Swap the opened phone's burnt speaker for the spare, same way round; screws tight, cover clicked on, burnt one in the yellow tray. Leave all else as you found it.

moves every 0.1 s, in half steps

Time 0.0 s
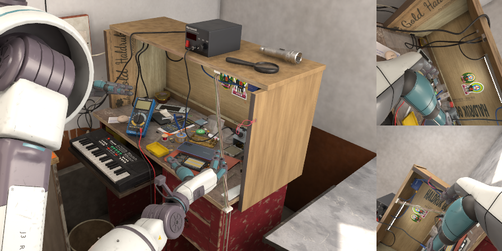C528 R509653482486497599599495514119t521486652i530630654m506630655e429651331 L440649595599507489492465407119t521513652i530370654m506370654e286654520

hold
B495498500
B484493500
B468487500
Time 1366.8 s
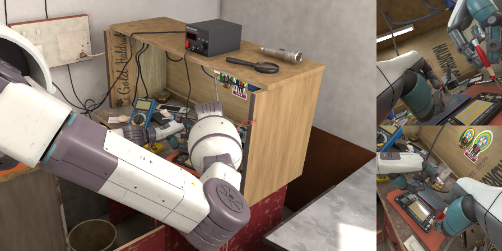C528 R521682538496600506529495595000t522544653i524570655m509556579e515630395 L510692568573566521442574466000t524455633i527428636m509446592e346672520

hold
R500500500501500502500
R500500500
hold
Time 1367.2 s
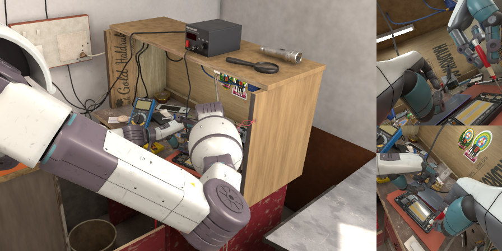C528 R521682538495600507529495595000t522544653i524570655m509556579e515630395 L510692568573566521442574466000t524455633i527428636m509446592e346672520

R500498500
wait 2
R503502501
R503506501
R500506500
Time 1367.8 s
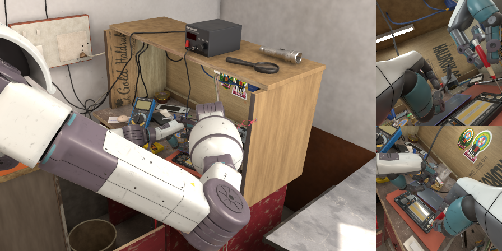C528 R522682538495600507530495595000t522544653i524570655m509556579e515630395 L510692568573566521442574466000t524455633i527428636m509446592e346672520

hold
R500504500
R500506500
hold
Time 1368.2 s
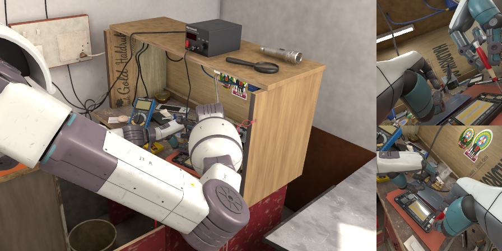C528 R521683538495600507529495595000t522544653i524570655m509556579e515631395 L510692568573566521442574466000t524455633i527428636m509446592e346672520

hold
R499502498500526500500
R499504498500552500500
R494504499500576500500
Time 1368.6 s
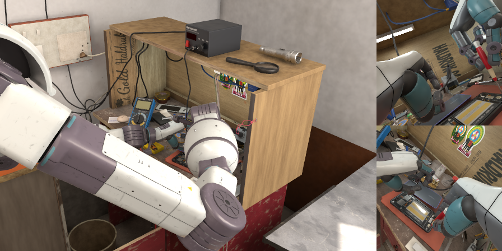C528 R521684538495600508545495589000t522544653i524570655m509556579e512634395 L510692568573566521442574466000t524455633i527428636m509446592e346672520

R494502499499590498500
R494504499498598497500e442560561
R496504501498598497500
R497502502498600497500
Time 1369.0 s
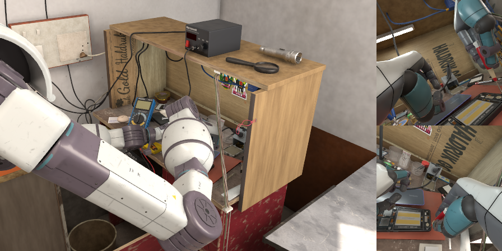C528 R521684538499600509586496552000t522544653i524570655m509556579e501646406 L510692568573566521442574466000t524455633i527428636m509446592e346672520

R496502501498600497500e433532606
R496502501496596498500
R497502502495586496500
R497500502495556496500
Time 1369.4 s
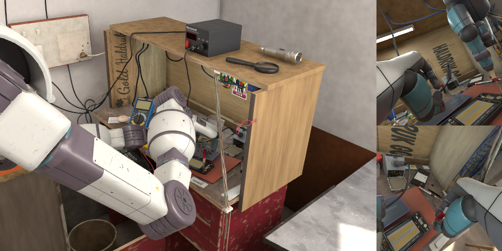C528 R521684537505600507598497480000t522544653i524570655m509556579e488652425 L510692568573566521442574466000t524455633i527428636m509446592e346672520

R497498502
R502494499
R502492499499494498500
R503492501500458500500e539490453
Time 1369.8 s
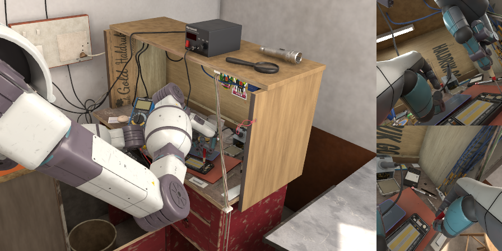C528 R520683538507600505596495472000t522544653i524570655m509556579e486651429 L510692568573566521442574466000t524455633i527428636m509446592e346672520

R503496501498416501500e566484407
R505498497498392501500
R505498497501388502500e575464380
R504498499502388503500
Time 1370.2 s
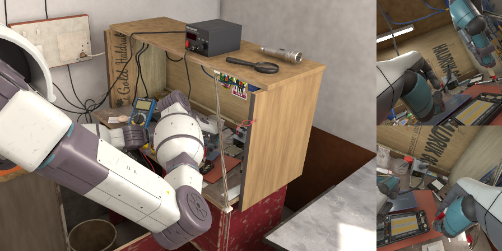C528 R521683538503600506593495537000t522544653i524570655m509556579e500646410 L510692568573566521442574466000t524455633i527428636m509446592e346672520

R503498501503390505500e570440407
R502500503503396505500
R504502502503404505500
R504500502503428505500
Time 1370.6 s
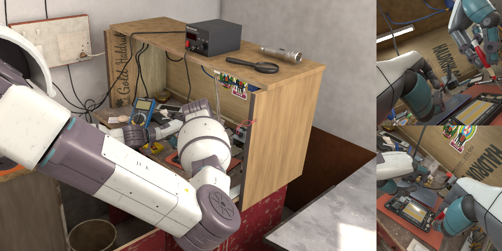C528 R521683538498600505545496589000t522544653i524570655m509556579e512634397 L510692568573566521442574466000t524455633i527428636m509446592e346672520

R506496501503462505500
R500498500
hold
hold
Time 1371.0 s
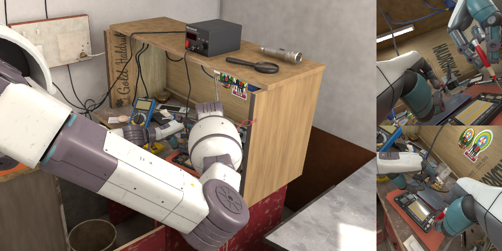C528 R522682538496600506530496595000t522544653i524570655m509556579e515631396 L510692568573566521442574466000t524455633i527428636m509446592e346672520

hold
R498502501501500502500
R497504502
hold
